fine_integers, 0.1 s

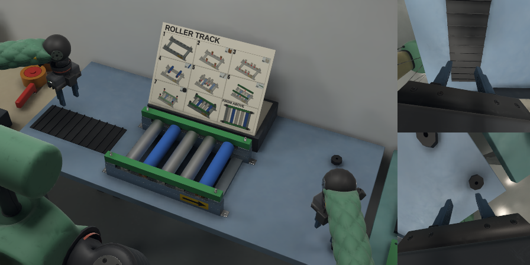R 562 -622 67, 0 1 -100, -49 -87 -1, 52. L 657 337 161, 0 0 -100, 98 -19 0, 51. Base. Camera -390 -682 1322, 65 32 -69, 43 -90 -1
56162,-62247,6740,-30346,7924,-1,5246,65732,33652,16126,24248,19934,2,5133,0,0,0

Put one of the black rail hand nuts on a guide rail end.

56384,-65986,6100,-30631,6833,-99,5246,65728,33646,16130,24250,19937,-1,5133,0,-3,-5
